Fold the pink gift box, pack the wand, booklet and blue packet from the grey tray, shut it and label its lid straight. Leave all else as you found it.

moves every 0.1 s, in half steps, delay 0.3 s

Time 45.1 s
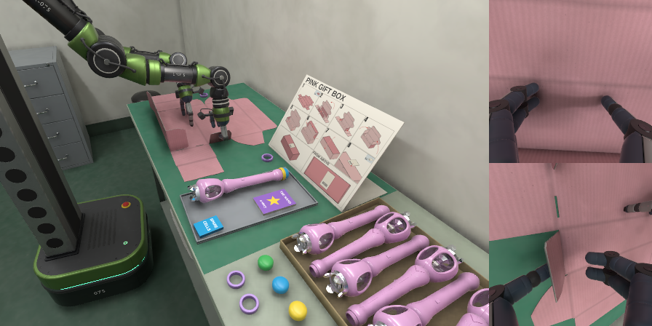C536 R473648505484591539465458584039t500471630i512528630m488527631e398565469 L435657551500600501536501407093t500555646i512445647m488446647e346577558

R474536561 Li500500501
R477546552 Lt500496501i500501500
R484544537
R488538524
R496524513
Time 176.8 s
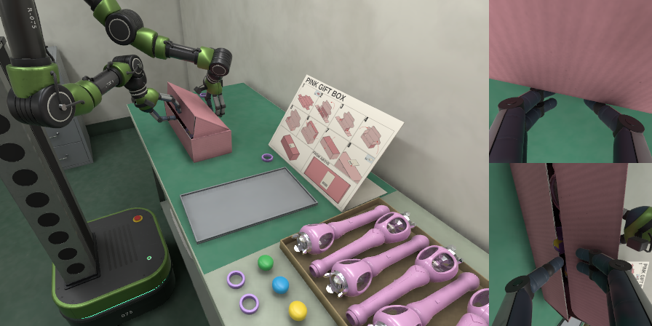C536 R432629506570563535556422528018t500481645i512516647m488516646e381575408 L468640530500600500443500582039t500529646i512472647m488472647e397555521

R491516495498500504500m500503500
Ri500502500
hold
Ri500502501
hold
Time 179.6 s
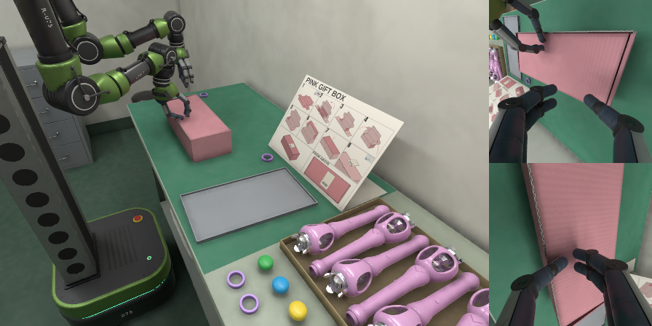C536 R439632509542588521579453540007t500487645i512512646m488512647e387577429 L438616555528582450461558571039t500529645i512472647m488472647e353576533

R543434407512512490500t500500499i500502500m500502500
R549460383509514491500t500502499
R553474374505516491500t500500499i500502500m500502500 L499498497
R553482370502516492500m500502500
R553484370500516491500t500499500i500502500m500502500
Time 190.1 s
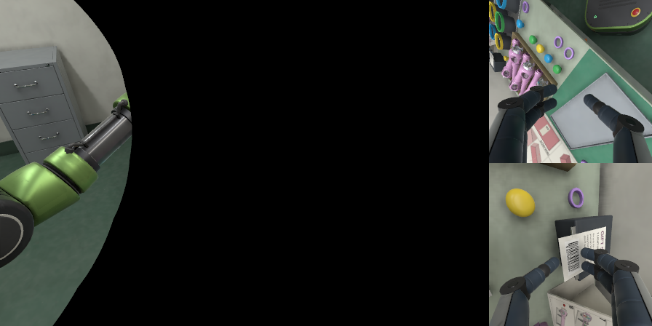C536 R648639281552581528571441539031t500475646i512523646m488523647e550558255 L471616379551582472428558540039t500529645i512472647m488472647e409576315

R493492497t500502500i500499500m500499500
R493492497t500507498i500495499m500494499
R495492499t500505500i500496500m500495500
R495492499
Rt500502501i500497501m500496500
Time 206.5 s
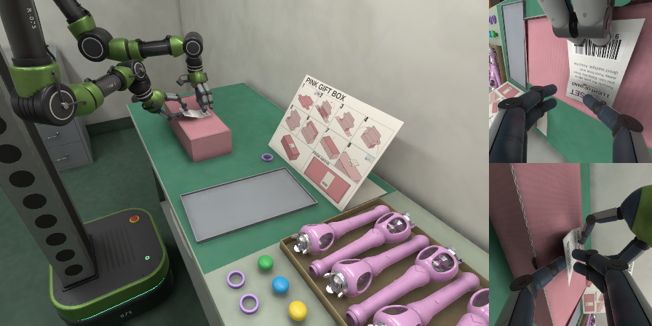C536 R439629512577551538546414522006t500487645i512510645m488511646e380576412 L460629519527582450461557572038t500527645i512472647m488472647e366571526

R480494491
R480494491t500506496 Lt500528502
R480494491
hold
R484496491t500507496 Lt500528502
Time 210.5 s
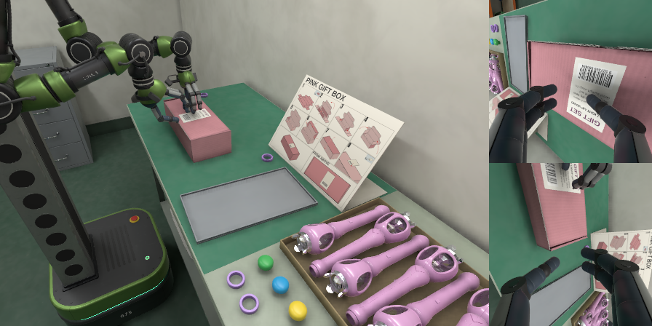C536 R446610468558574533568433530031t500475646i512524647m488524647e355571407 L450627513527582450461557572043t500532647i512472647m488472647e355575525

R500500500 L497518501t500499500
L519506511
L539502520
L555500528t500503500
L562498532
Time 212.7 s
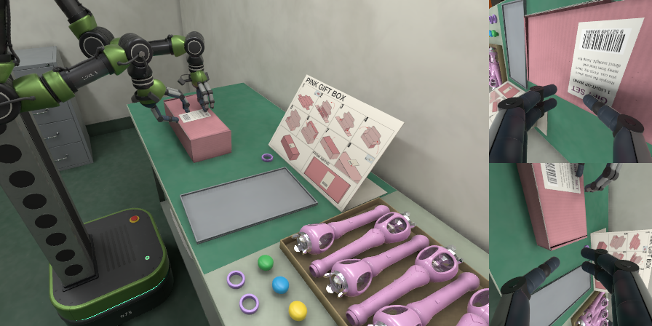C536 R446610467558574533568433530031t500475646i512524647m488524647e355570406 L461629519527582450461557572038t500527645i512472647m488472647e367570527

hold
Lt500510501
L493492508500498500500
L480458523503496502500
L460432544507490504500
L437426568510484506500t500501500
L417440587514480508500t500494499
L408456600517476511500t500493499
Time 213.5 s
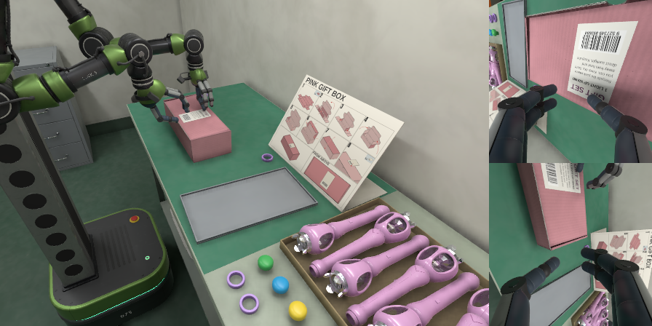C536 R446610467558574533568433530031t500475646i512524647m488524647e355570406 L460626521527583451459556572046t500536646i512472647m488472647e367571527

L405464605517476510500t500494499
L404468607519476506500
L402470606522478501500
L401470608524480497500
L412474593524484497500
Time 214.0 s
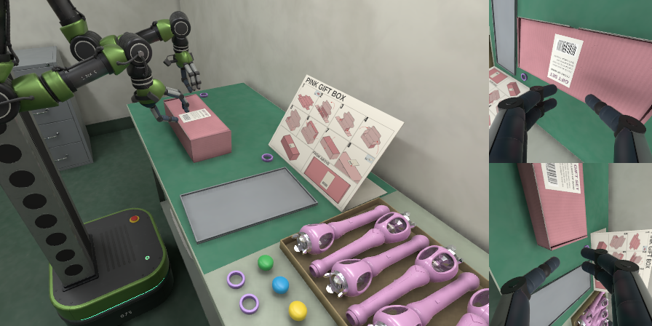C536 R446610467558574533568433530031t500475646i512524647m488524647e355570406 L445615539529589464446546570041t500530645i512472647m488472647e356574529

L440482563
L468490533
R498500499
hold
hold
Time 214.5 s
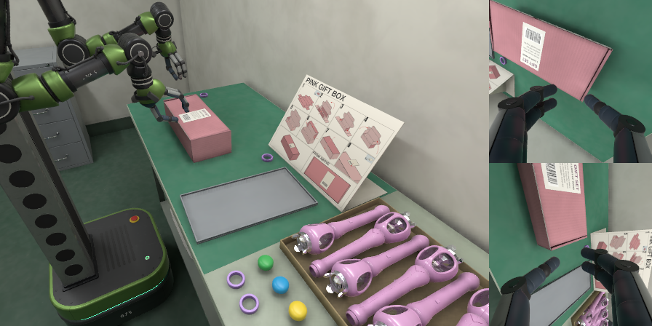C536 R446610467558574533568433530031t500475646i512524647m488524647e355570406 L428610558534592480439538570040t500529645i512472647m488472647e344577528

hold
hold
hold
hold
hold
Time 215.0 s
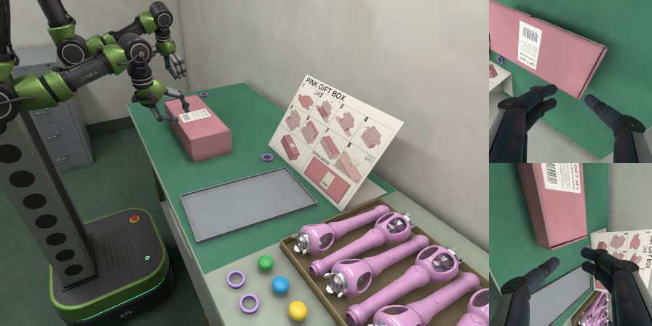C536 R446610467558574533568433530031t500475646i512524647m488524647e355570406 L428610559533592481438537570040t500529645i512472647m488472647e343577528

hold
hold
hold
hold
hold
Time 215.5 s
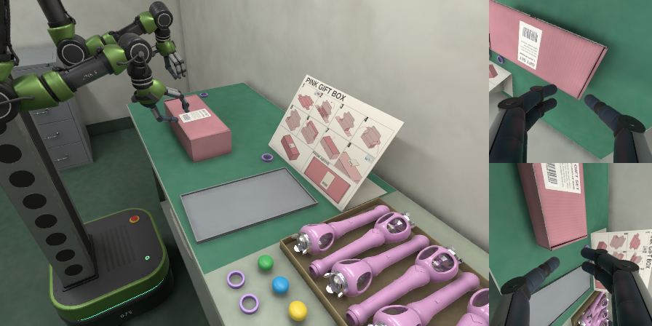C536 R446610467558574533568433530031t500475646i512524647m488524647e355570406 L428610559533592481438537570040t500529645i512472647m488472647e343577528

done
